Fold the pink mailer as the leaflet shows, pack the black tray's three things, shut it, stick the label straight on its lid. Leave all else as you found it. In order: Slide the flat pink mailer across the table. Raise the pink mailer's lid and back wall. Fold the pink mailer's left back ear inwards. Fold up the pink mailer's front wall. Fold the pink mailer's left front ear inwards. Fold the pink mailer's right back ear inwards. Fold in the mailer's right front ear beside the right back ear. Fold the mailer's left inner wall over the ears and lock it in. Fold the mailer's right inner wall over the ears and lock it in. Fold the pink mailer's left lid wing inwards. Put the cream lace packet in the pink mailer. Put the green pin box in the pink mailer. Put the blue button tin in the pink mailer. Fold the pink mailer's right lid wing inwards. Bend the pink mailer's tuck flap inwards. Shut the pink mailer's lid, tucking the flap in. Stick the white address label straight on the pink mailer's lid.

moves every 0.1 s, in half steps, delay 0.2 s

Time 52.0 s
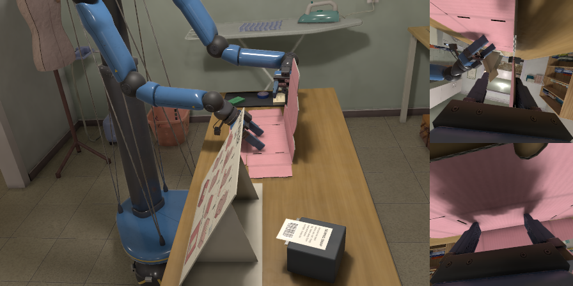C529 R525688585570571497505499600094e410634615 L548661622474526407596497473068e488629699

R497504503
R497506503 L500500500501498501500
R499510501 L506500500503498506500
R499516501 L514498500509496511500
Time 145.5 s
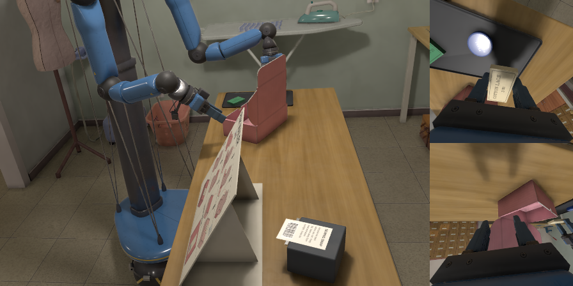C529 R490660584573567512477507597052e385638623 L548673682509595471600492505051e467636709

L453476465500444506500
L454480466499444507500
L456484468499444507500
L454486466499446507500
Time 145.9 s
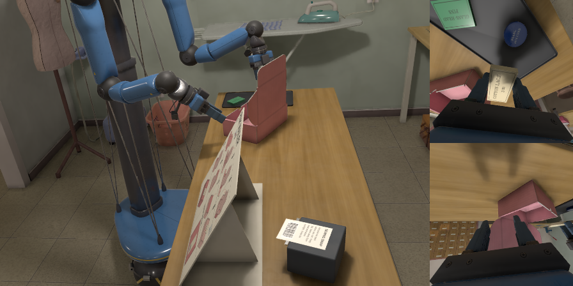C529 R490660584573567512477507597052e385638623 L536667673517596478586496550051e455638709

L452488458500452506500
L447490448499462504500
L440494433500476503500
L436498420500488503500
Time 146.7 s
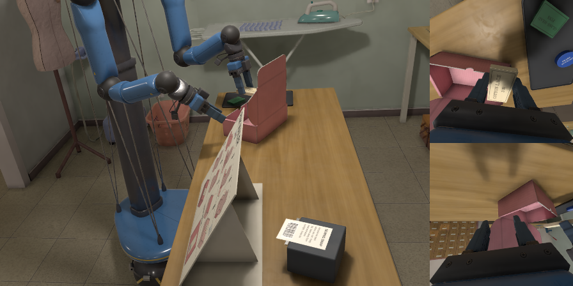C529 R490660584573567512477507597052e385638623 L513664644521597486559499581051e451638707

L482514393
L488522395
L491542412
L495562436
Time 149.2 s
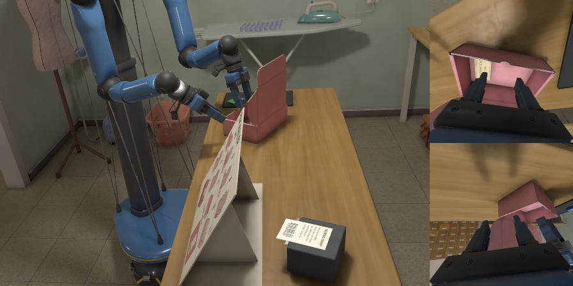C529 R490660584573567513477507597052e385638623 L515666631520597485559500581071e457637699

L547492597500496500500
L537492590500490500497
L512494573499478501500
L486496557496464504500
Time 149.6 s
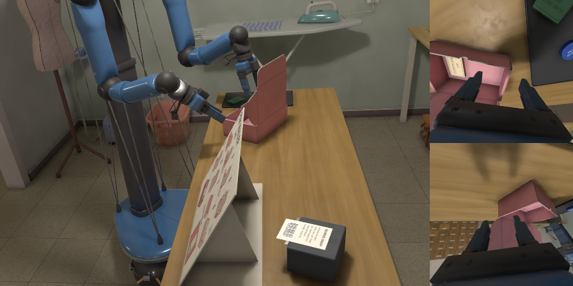C529 R490660584573567513477507597052e385638623 L525664652520597485556501583080e454638706

L464500546494454506500
L451502536493446507497
L447502532493444507500
L448504530494444506500
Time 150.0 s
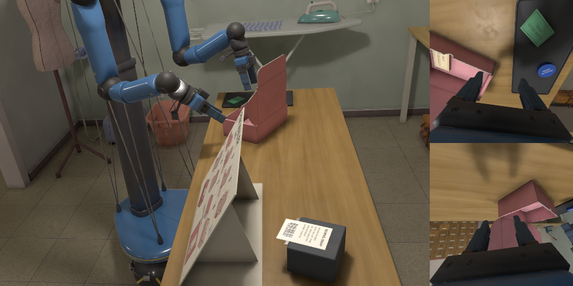C529 R490660584573567513477507597052e385638623 L518664663521597488526507596074e446639712

L451510530497444500500
L454514530500444497500
L456516530500444497500
L458516529501444496500
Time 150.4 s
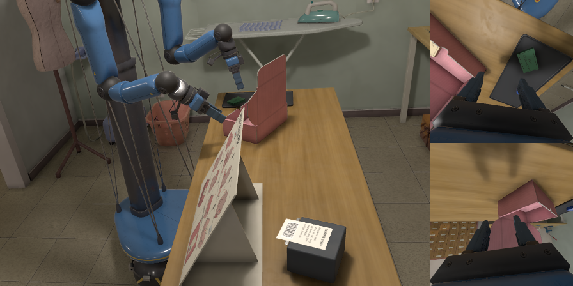C529 R490660584573567513477507597052e385638623 L507666669524597495483510598074e436638721

L459518527501444496500
L463516526500450494500
L472510520501464496500
L483506511501478499500
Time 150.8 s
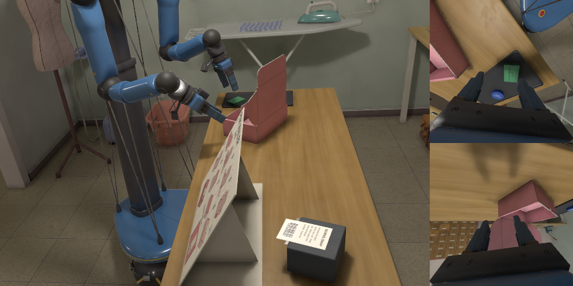C529 R490660584573567513477507597052e385638623 L498669676528596506445511583074e431635730

L492504506500488500500
L494502503500494500500
hold
hold
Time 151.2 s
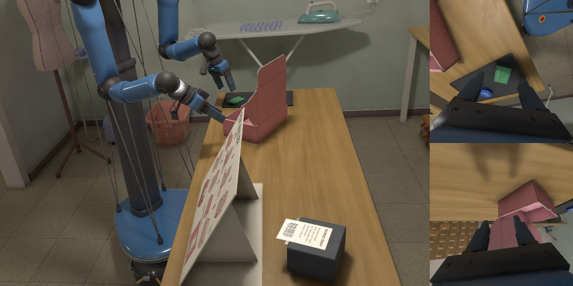C529 R490660584573567513477507597052e385638623 L495670677528596510436511576074e430635732

hold
L504510504500500503497
L510522510503500506496
L516538515506500508500
L521552518507498510500
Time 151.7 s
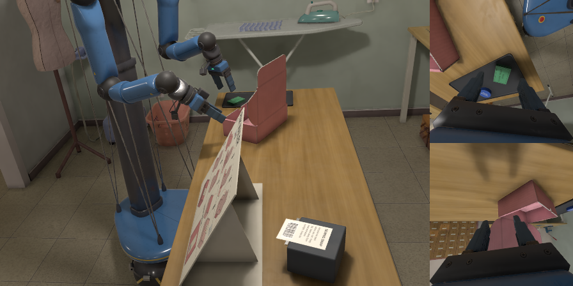C529 R490660584573567512477507597052e385638623 L496672678526596510436509576074e430635731

L520552517507498507497
L513544513504500504500
L506536508503500503497
L504528504
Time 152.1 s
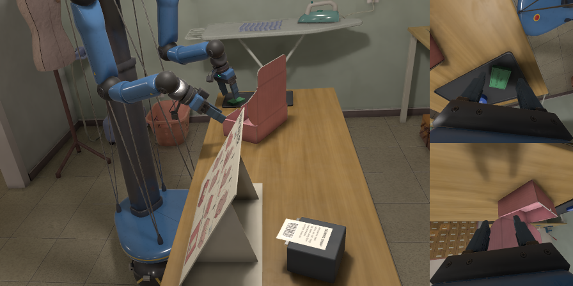C529 R490660584573567512477507597052e385638623 L500681681521597515435502576067e430636727

L503520503500500500497
L501512501
L500506500
hold
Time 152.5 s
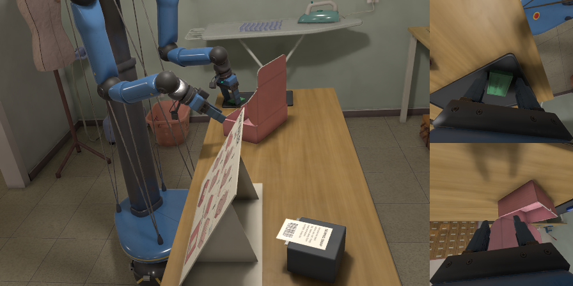C529 R490660584573567512477507597052e385638623 L501688683519597516435500576061e430636727

hold
L500498500500500500497
hold
L500500500500500500497
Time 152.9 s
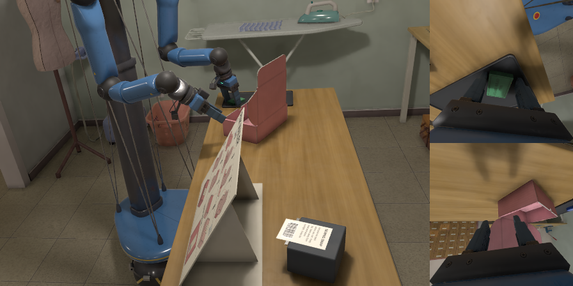C529 R490660584573567513477507597052e385638623 L501689683519597516435500576058e430636727

hold
L500500500500500500497
hold
L500498500500500500497
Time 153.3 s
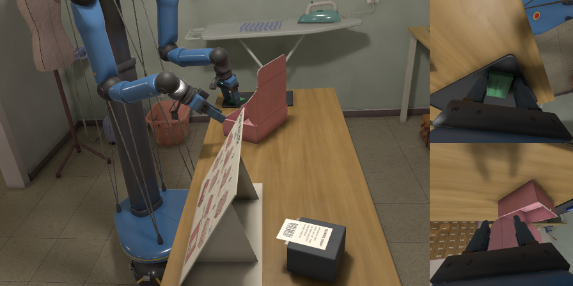C529 R490660584573567513477507597052e385638623 L501689683519597516435500576055e430636727

hold
L500500500500500500497
hold
L499500501500500500497
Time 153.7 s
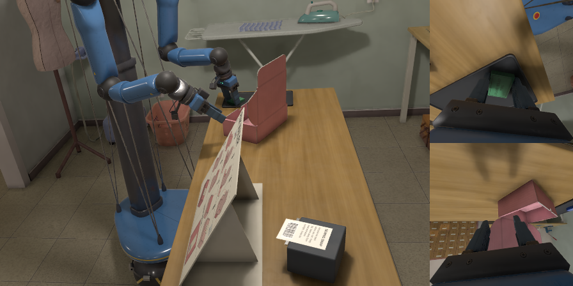C529 R490660584573567513477507597052e385638623 L501689683519597516435500576046e430636726

hold
L500500500
L500500500500500500496
L500500500500500500509
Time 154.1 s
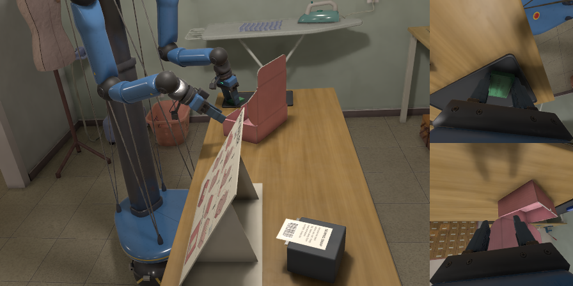C529 R490660584573567513477507597052e385638623 L501689683519597516435500576046e430636727

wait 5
L500498500
L500488500497500497500
L500474500496500496500
L499458499494500492500
L499446499493500490500
L499454501494500492500
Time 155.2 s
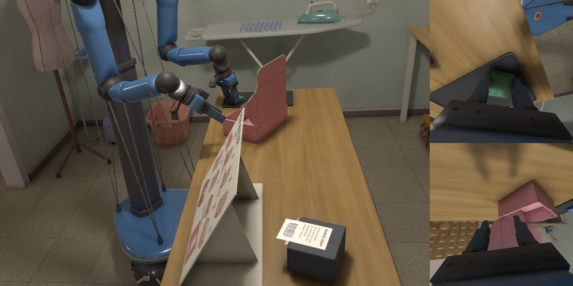C529 R490660584573567513477507597052e385638623 L501685683521597514435504576046e428635728

L500468503496500493500
L500482500
hold
hold
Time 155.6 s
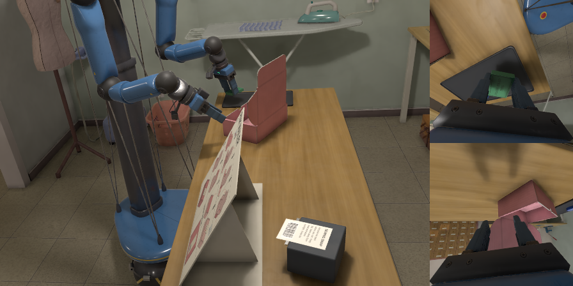C529 R490660584573567513477507597052e385638623 L501676683528596510435511576046e427634730

hold
L507496496500508500500
L517492489501520501500
L530486481503534500500
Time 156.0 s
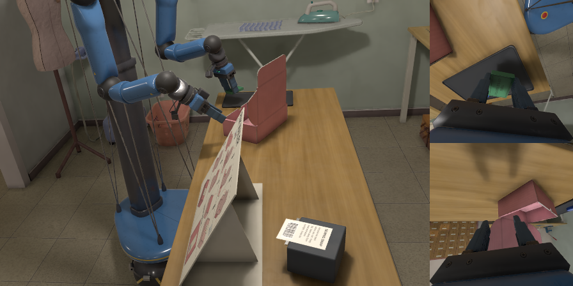C529 R490660584573567513477507597052e385638623 L501675682528596509437511577046e427635730

L539480474506546500500
L542476471506552500500
L545476469504556501500
L545478469504556501500
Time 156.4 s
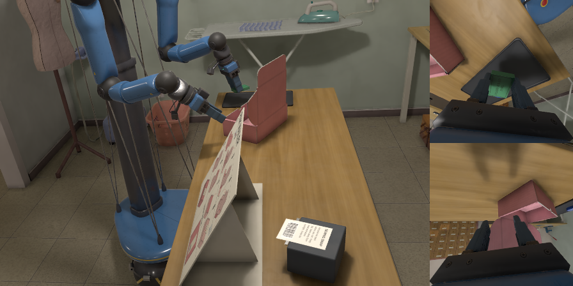C529 R490660584573567512477507597052e385638623 L509671677529596503465508593046e432637724

L545480469506556500500
L546482470506558500500
L548484469504558501500
L546486467504556501500
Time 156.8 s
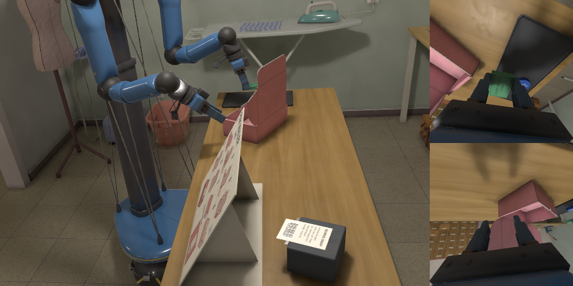C529 R490660584573567512477507597052e385638623 L520667670528596494508504600046e441638716

L544486467506554500500
L532488462506550500500
L514490452504542501500
L484494436503526500500
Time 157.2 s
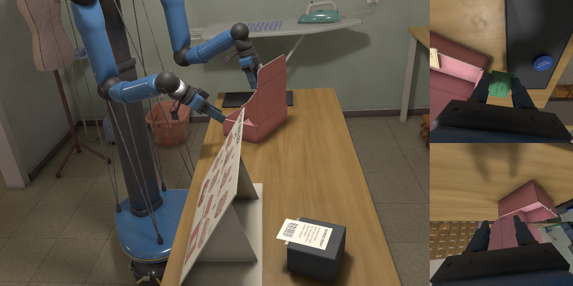C529 R490660584573567512477507597052e385638623 L529664663523597487547501588046e452638708

L461498423500512500500
L458502408500504500500
L471506401
L489514397
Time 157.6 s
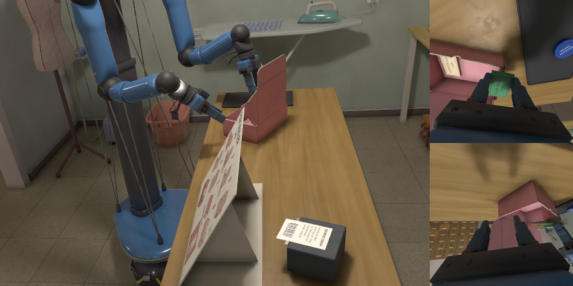C529 R490660584573567512477507597052e385638623 L524664649521597486558499581046e455638705

L506524400
L512542416
L514562438
L511572463
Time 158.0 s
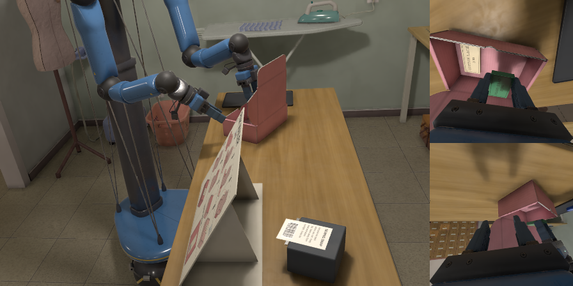C529 R490660583573567512477507597052e385638623 L523670624520597487558499581046e463635692

L507574484
R499498501 L506560497
L504542501
L501524501
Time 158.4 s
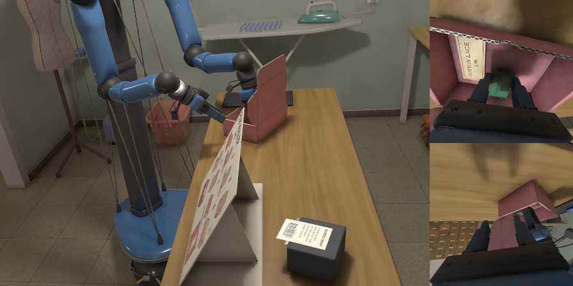C529 R490660584573567512477507597052e385638623 L525685619520597486559499581046e464634690

L500514503500502500510
L500506500500502500509
L500500500
hold
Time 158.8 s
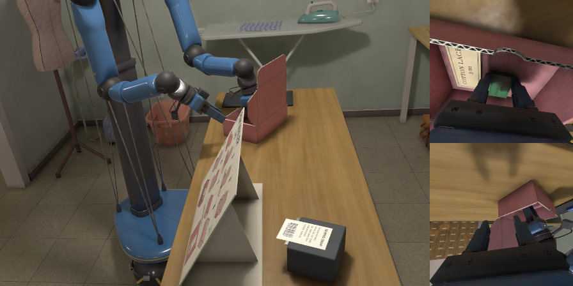C529 R490660584573567513477507597052e385638623 L525689619520597486559500581046e464634690

hold
hold
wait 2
L497482503
L494460506
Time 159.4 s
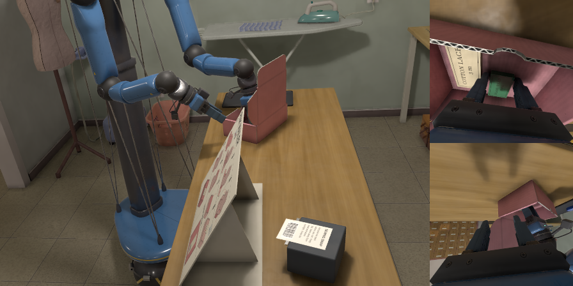C529 R490660584573567513477507597052e385638623 L525689619520597486559499581055e464634690

L489436514
L482420527
L485422550
L493436572500500500525
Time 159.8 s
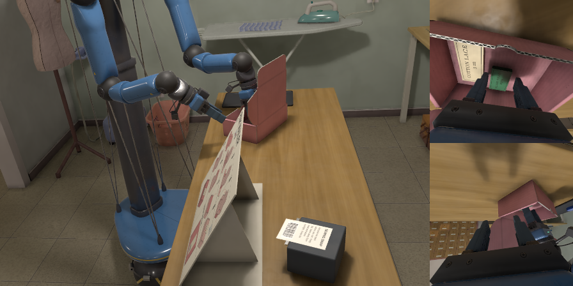C529 R490660584573567513477507597052e385638623 L524678621521597485559500581055e462635692

L509458590
L525474603
L532484610501500501500
L533490611503502500523
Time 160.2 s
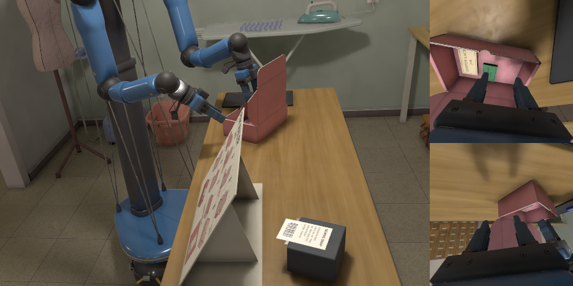C529 R490660584573567513477507597052e385638623 L523666638521597485559500581055e458637701

L526494613504508501500
L519498614507512501500
L515506616507516501500
L509514616507520501500
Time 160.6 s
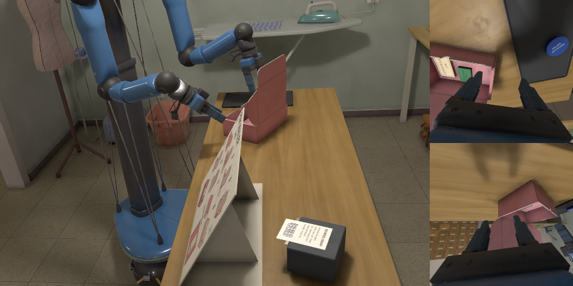C529 R490660584573567513477507597052e385638623 L529664663519597486563499578078e454638708

L507524610509522503500
L506530599509520503500
L505524572506514503500
L505516544504508501500
